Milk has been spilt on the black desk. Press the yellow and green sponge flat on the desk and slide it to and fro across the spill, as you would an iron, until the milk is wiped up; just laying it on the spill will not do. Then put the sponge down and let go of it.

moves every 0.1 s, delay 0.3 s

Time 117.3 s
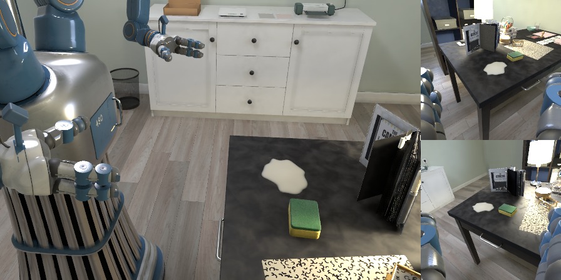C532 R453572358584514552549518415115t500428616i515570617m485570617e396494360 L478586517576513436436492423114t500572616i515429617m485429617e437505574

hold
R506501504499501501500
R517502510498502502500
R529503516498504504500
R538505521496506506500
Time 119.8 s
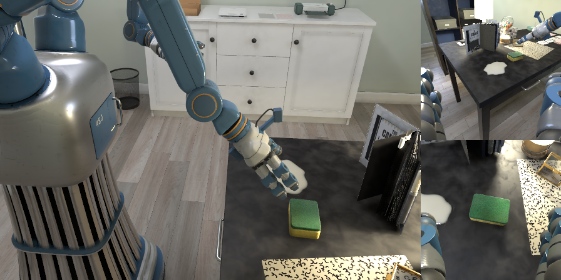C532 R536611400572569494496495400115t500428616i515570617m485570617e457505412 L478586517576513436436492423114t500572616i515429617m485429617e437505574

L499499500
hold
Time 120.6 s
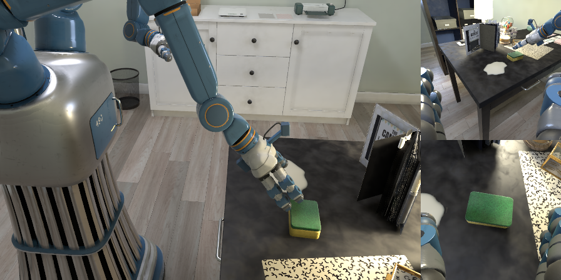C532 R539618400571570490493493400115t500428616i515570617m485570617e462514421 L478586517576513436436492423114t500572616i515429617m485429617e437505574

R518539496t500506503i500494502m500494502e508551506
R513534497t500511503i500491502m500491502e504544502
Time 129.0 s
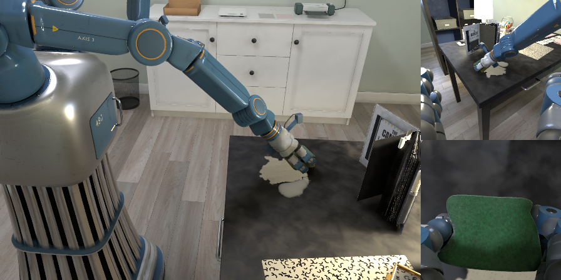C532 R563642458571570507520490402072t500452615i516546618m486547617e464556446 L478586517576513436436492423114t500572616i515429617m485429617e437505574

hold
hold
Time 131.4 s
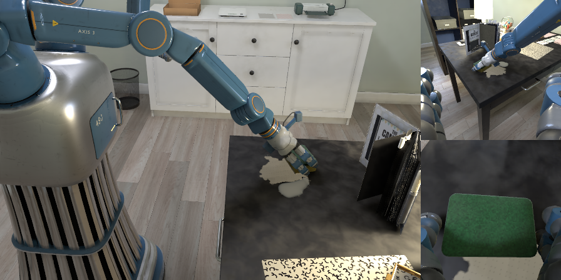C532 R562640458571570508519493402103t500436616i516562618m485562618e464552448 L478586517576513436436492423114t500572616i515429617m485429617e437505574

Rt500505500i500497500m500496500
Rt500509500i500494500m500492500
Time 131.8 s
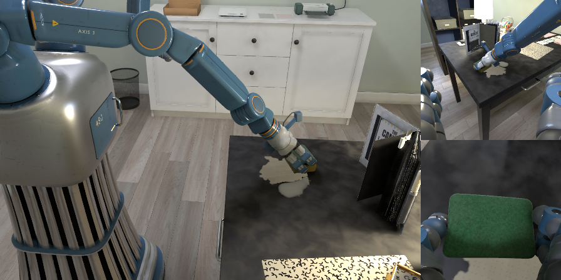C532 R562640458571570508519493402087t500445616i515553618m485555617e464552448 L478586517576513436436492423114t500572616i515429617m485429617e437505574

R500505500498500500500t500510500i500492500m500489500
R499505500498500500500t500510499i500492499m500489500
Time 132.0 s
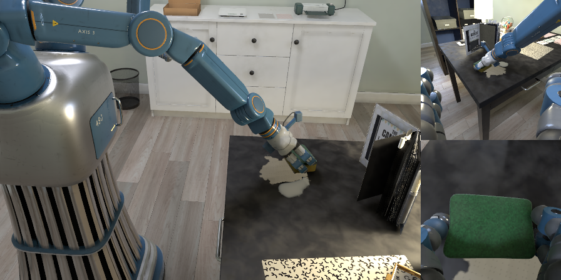C532 R562640458571570508519493402081t500449616i515551618m485552617e464552448 L478586517576513436436492423114t500572616i515429617m485429617e437505574

Ri500492499
Rt500506499i500494499
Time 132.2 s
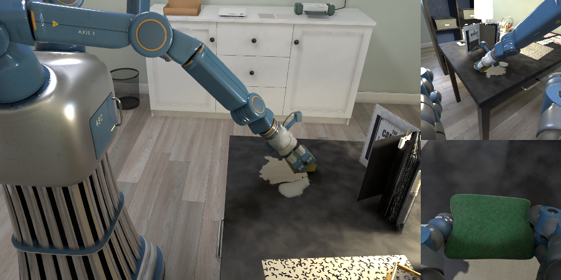C532 R562641458571570508519492402074t500452616i515547618m485549617e464553448 L478586517576513436436492423114t500572616i515429617m485429617e437505574

hold
Rt500502500i499498500m500495500
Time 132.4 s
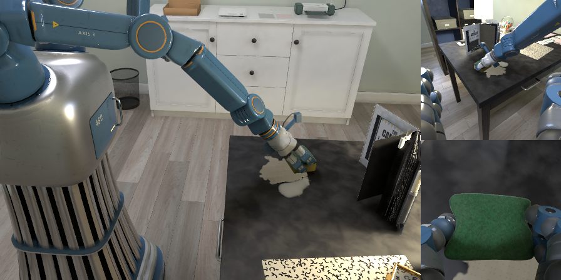C532 R562641458571570507519491402068t500455616i516545617m485547618e464554449 L477586517576513436436492423114t500572616i515429617m485429617e437505574

R494502501
R488502502t500501500i499499500
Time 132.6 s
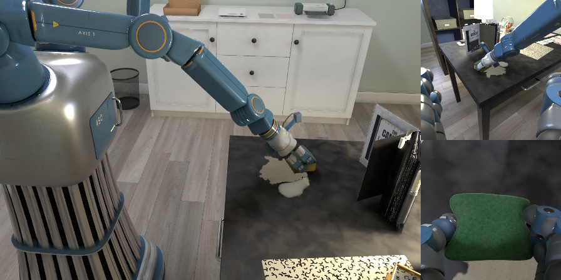C532 R562641458571570507519490402066t500456616i516543617m485546618e464554449 L478586517576513436436492423114t500572616i515429617m485429617e437505574

R479502503m499496500
R471502502
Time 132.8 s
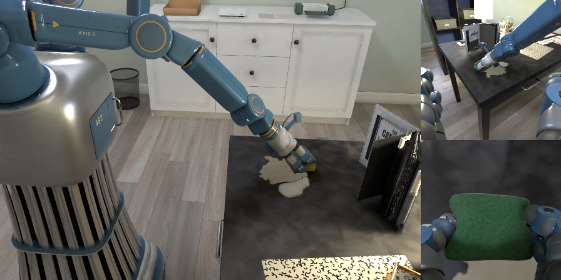C532 R562642458571570507519490402067t500455616i516543617m485546618e464554449 L478586517576513436436492423114t500572616i515429617m485429617e437505574

R468501500t500502500i499499500
R468501498
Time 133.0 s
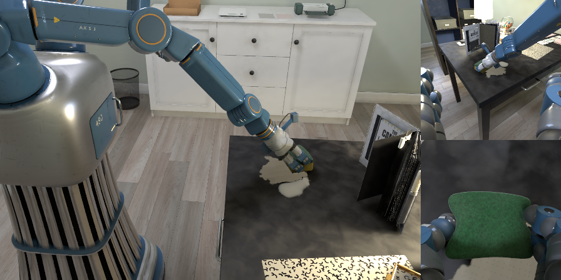C532 R559642458571570507519491402068t500455616i516544617m486546618e463552453 L478586517576513436436492423114t500572616i515429617m485429617e437505574

R475501490
R485501482m499496499
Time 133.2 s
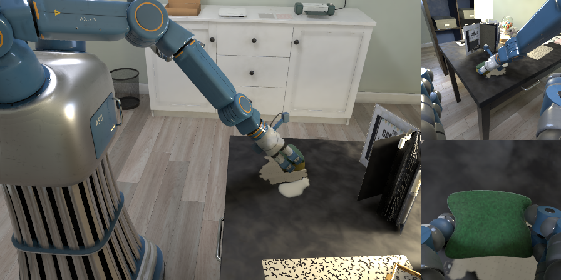C532 R552642459571570507519491402069t500454616i516544617m486546618e460550461 L478586517576513436436492423114t500572616i515429617m485429617e437505574

R500501473
R514501466t500503500
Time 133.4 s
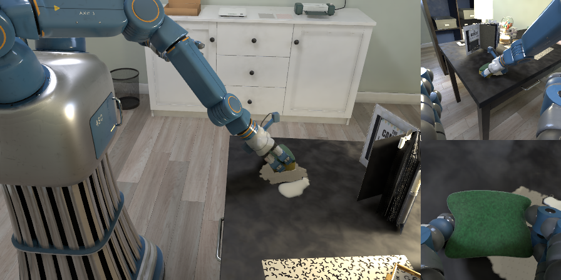C532 R546642458571570507519491402070t500453616i516545617m486546618e456548469 L478586517576513436436492423114t500572616i515429617m485429617e437505574

R528501467m499497500
R537502471
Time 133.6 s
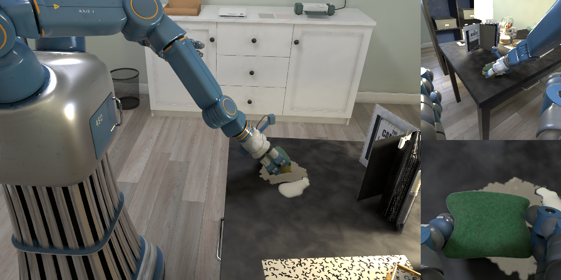C532 R544642454571570507519491402070t500453616i515545617m486545618e456547470 L477586517576513436436492423114t500572616i515429617m485429617e437505574

R536501477
R531501484
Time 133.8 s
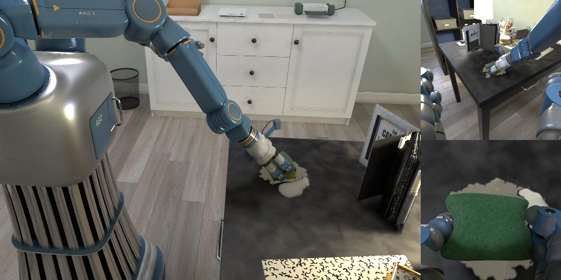C532 R548642447571570507519491402070t500452616i515545617m485545617e459547465 L477586517576513436436492423114t500572616i515429617m485429617e437505574

R519500485
R503499483
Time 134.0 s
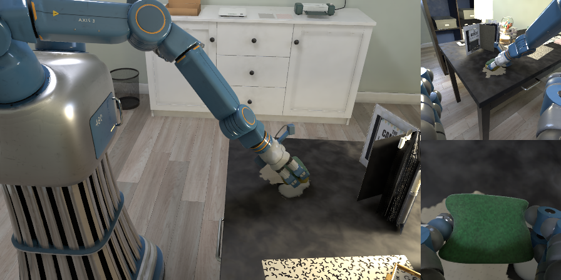C532 R556642441571570507519491402071t500452616i515545617m485545617e463550454 L477586517576513436436492423114t500572616i515429617m485429617e437505574

R486501488
R473502493m500497500
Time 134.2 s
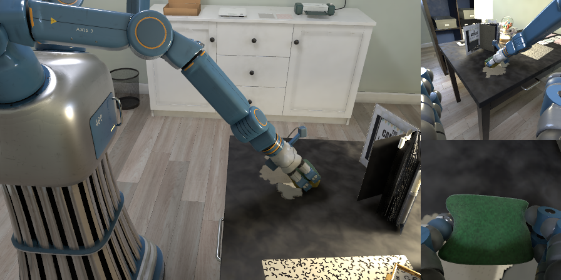C532 R562642438571570507519491402071t500452616i515545617m485545617e465553444 L477586517576513436436492423114t500572616i515429617m485429617e437505574

R466501494
R464501494i500498500
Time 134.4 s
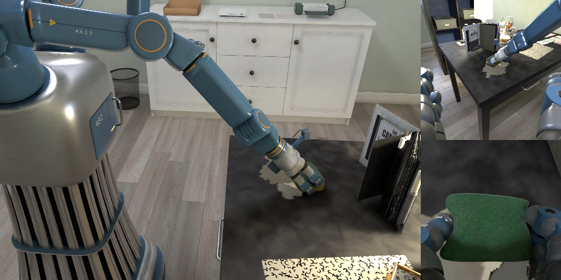C532 R561642435571570507519491402071t500452616i515545617m485546617e466553441 L478586517576513436436492423114t500572616i515429617m485429617e437505574

R469500492
R477500490
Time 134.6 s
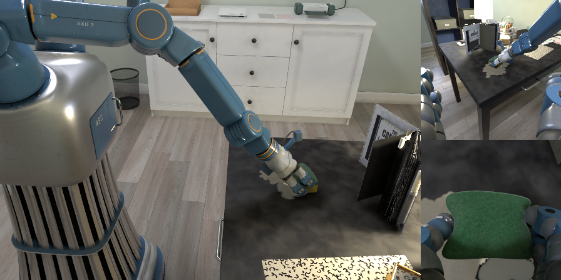C532 R555642434571570507519491402071t500452616i515545617m486546617e465550446 L478586517576513436436492423114t500572616i515429617m485429617e437505574

R490501489
R505501490
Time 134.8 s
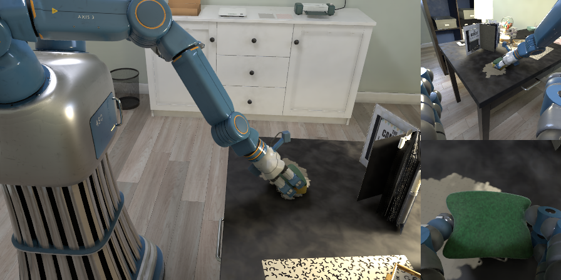C532 R548642433571570507519491402071t500452616i515545617m486546617e463547452 L478586517576513436436492423114t500572616i515429617m485429617e437505574

R519501493
R529501497
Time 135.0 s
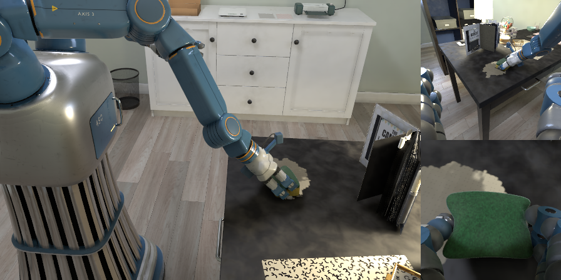C532 R544642430571570507519491402071t500452616i516545617m486546617e463545455 L478586517576513436436492423114t500572616i515429617m485429617e437505574

R534501501
R535502503
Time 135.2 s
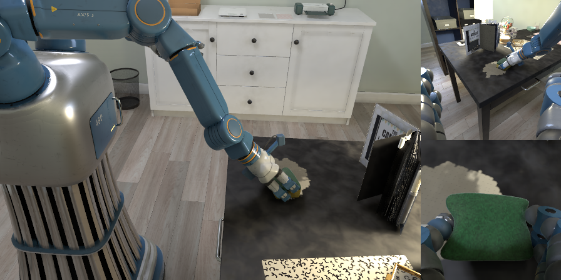C532 R546642429571570507519491402071t500452616i515545617m485546617e463546453 L477586517576513436436492423114t500572616i515429617m485429617e437505574

R530501500
R521500496
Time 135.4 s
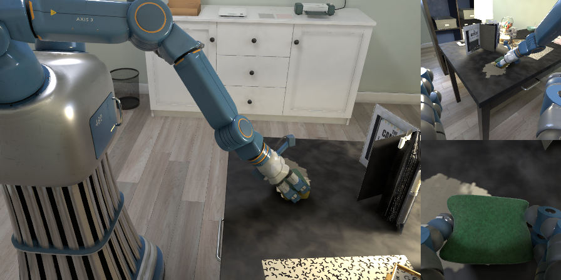C532 R553642428571570507519491402071t500452616i515545617m485546617e465548448 L477586517576513436436492423114t500572616i515429617m485429617e437505574

R509500493
R496500492
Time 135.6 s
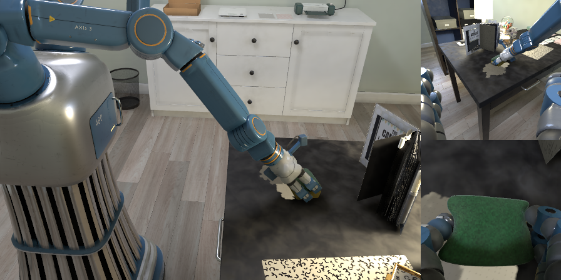C532 R560642429571570507519490402071t500452616i515545617m485546617e466551441 L477586517576513436436492423114t500572616i515429617m485429617e437505574

R483501493
R472502495
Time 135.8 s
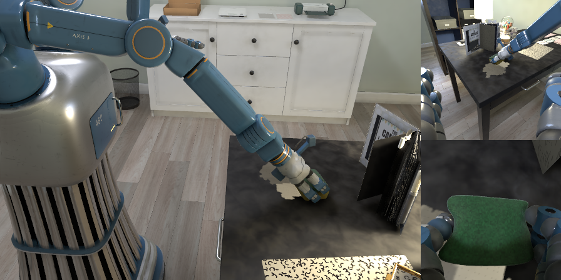C532 R564642428571570507519490402071t500452616i515545617m485546617e466555435 L477586517576513436436492423114t500572616i515429617m485429617e437505574

R466502496
R466501496
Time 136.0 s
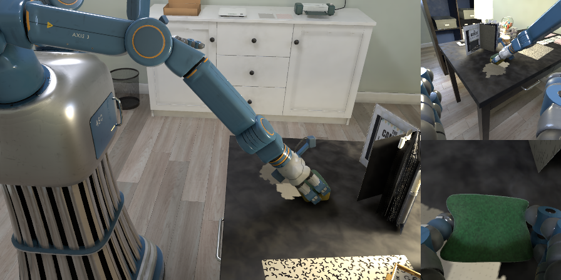C532 R562642426571570507519491402071t500452616i515545617m485546617e466554434 L478586517576513436436492423114t500572616i515429617m485429617e437505574

R471501496
R479501497
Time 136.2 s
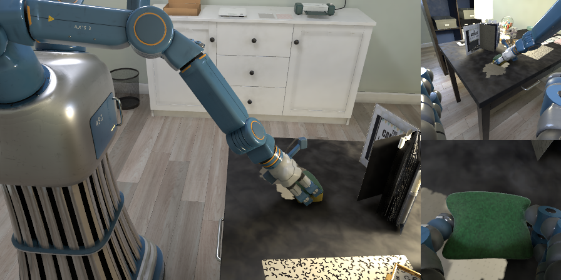C532 R556642425571570507519491402071t500452616i516545617m486546617e466550439 L478586517576513436436492423114t500572616i515429617m485429617e437505574

R487501498
hold
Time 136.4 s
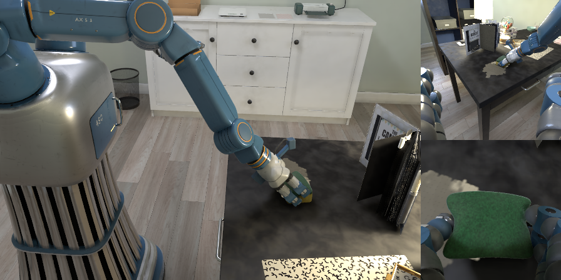C532 R549642425571570507519491402071t500452616i516545617m486546617e466546444 L478586517576513436436492423114t500572616i515429617m485429617e437505574

R497501499
hold
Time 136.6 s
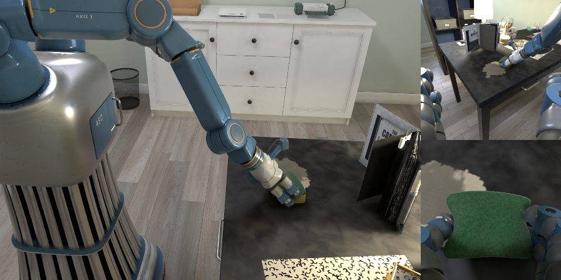C532 R546642424571570507519491402071t500452616i516545617m486546617e465545447 L478586517576513436436492423114t500572616i515429617m485429617e437505574

hold
R498494498
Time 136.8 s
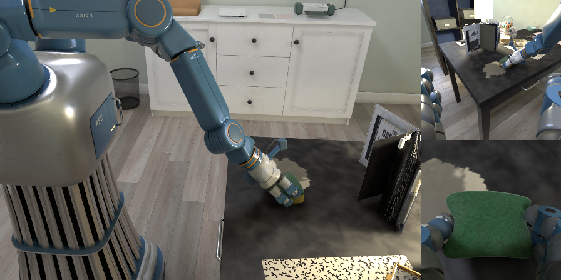C532 R545642424571570507519491402071t500452616i516545617m486546617e465544448 L478586517576513436436492423114t500572616i515429617m485429617e437505574

R499485494500501500500
R503478484500505500500
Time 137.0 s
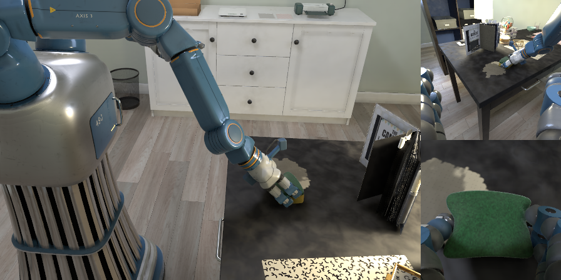C532 R545642424571570507519491402071t500452616i516545617m486546617e465544448 L478586517576513436436492423114t500572616i515429617m485429617e437505574

R507476471501509500500
R510483461501511500500
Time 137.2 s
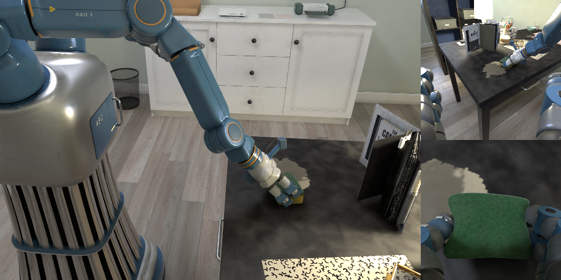C532 R545640423571570507518491402071t500452616i515545617m485546617e465543448 L478586517576513436436492423114t500572616i515429617m485429617e437505574

R512494456501513500500
R510506459501512500500
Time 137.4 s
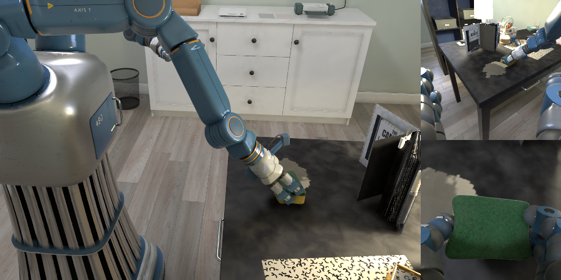C532 R546635419571570503514491401070t500452616i515544617m484546617e465539447 L478586517576513436436492423114t500572616i515429617m485429617e437505574

R507515468501509499500
R504518481501505499500
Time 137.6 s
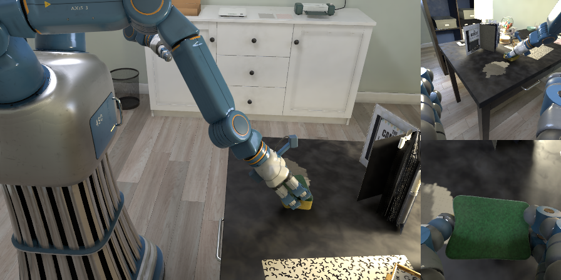C532 R548632410571570498505492400070t500453616i515543617m484546617e466537442 L478586517576513436436492423114t500572616i515429617m485429617e437505574

R503515491500502500500
R501509497
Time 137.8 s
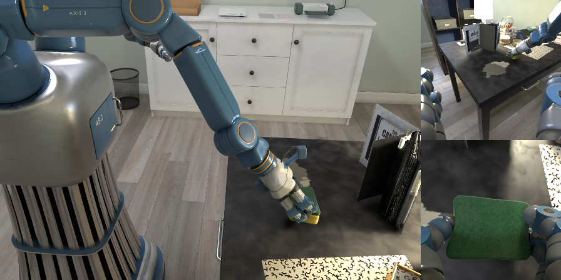C532 R550634401571570492496493400070t500453616i515543617m484546617e467539436 L478586517576513436436492423114t500572616i515429617m485429617e437505574

R499504499
hold
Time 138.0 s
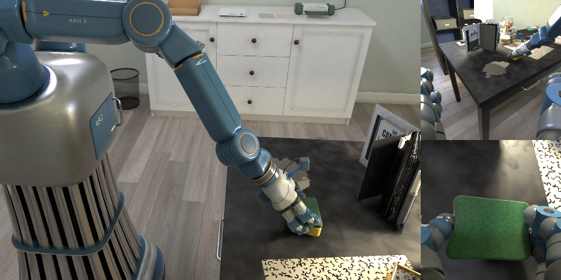C532 R551639398571570491493493400070t500453616i515543617m484546617e467544432 L478586517576513436436492423114t500572616i515429617m485429617e437505574

hold
hold
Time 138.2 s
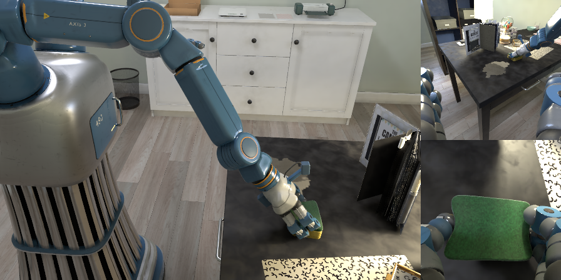C532 R552640397570570490493493400070t500453616i515543617m485547617e467546431 L478586517576513436436492423114t500572616i515429617m485429617e437505574

Rt500500501i500503501m500499501
Rt500489503i500513502m500510502
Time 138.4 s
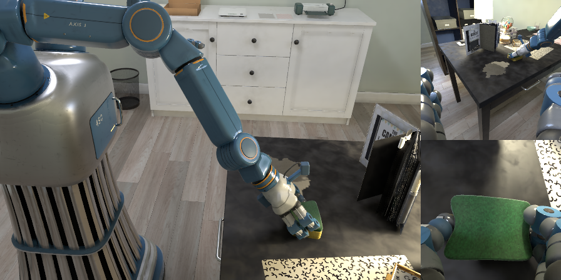C532 R551640397570570490493493401070t500453616i515543617m485546617e467547431 L478586517576513436436492423114t500572616i515429617m485429617e437505574

Rt500481501i500522501m500519501
Rt500480499i500523499m500520499
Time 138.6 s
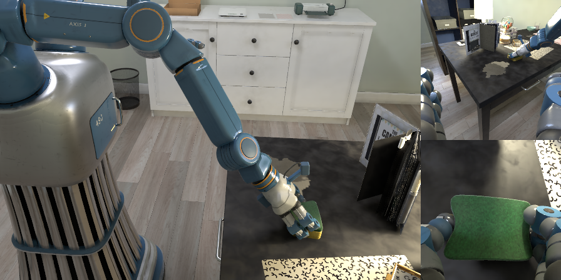C532 R551640397570570490493493401070t500453616i515543617m485547617e467547431 L478586517576513436436492423114t500572616i515429617m485429617e437505574

Rt500485497i500517498m500515498
hold
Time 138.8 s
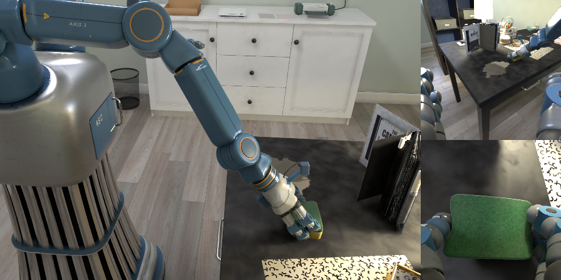C532 R551640397570570490493493401084t500446618i516550619m484553619e467547431 L478586517576513436436492423114t500572616i515429617m485429617e437505574

Rt500497499
hold
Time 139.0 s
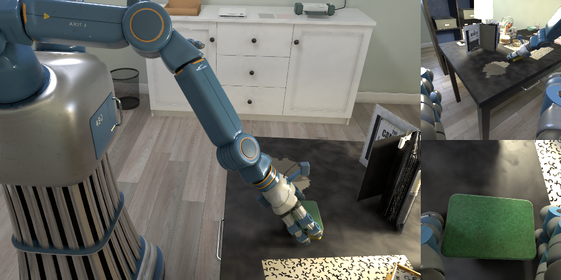C532 R551640397570570490493493401110t500433617i516565619m484566619e467547431 L478586517576513436436492423114t500572616i515429617m485429617e437505574

R499492501
R496481501
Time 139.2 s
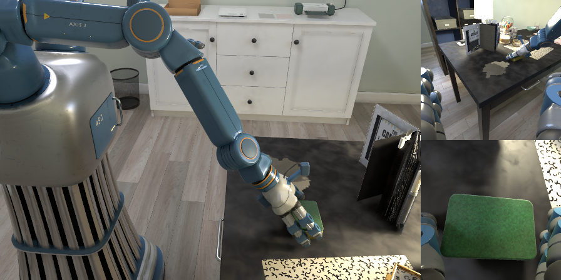C532 R551640397570570490493493401115t500428616i516571618m484571617e467547431 L478586517576513436436492423114t500572616i515429617m485429617e437505574

R490468501m500499500
R485459502
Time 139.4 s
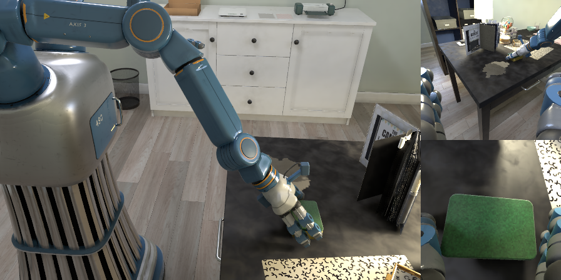C532 R551640397570570490493493401115t500428615i516571617m484571617e467547431 L478586517576513436436492423114t500572616i515429617m485429617e437505574

R481454503
R477454503
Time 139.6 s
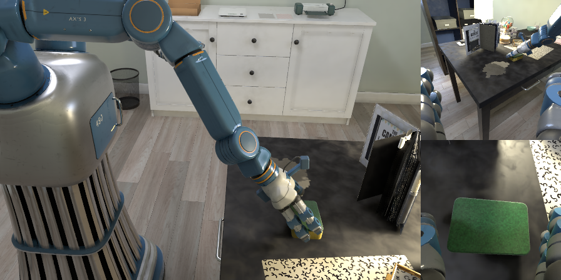C532 R550635397571570490493493401115t500428616i516571617m484571617e467543432 L478586517576513436436492423114t500572616i515429617m485429617e437505574

R478461503
R482470502e490467504
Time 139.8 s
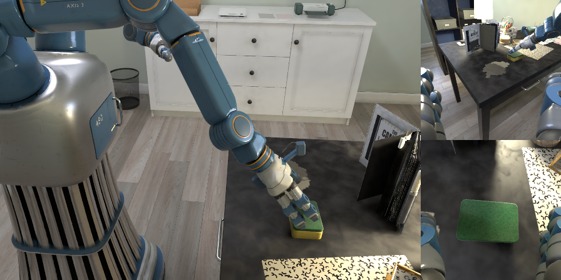C532 R547625398571570490493493400115t500428616i516571617m484570618e467533435 L478586517576513436436492423114t500572616i515429617m485429617e437505574

R488482501e493478500
R495493500
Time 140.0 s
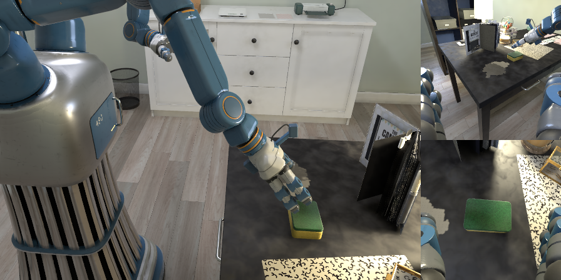C532 R541615399571570490493493401115t500428616i516571617m484570617e464523439 L478586517576513436436492423114t500572616i515429617m485429617e437505574

hold
hold
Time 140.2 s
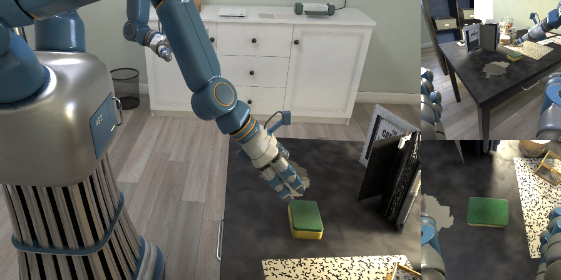C532 R538610399571570490493493401115t500428616i516571617m484570617e462515440 L478586517576513436436492423114t500572616i515429617m485429617e437505574

hold
hold
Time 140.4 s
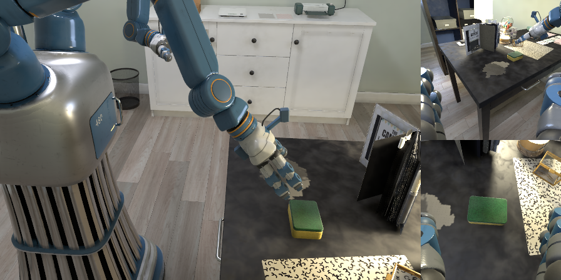C532 R537609399571570490493493400115t500428616i516571617m484570617e461513440 L478586517576513436436492423114t500572616i515429617m485429617e437505574

hold
hold
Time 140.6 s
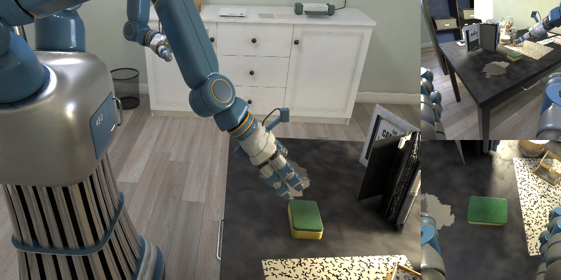C532 R537609399570570490493493401115t500428616i516571617m484570617e461513440 L478586517576513436436492423114t500572616i515429617m485429617e437505574

hold
hold
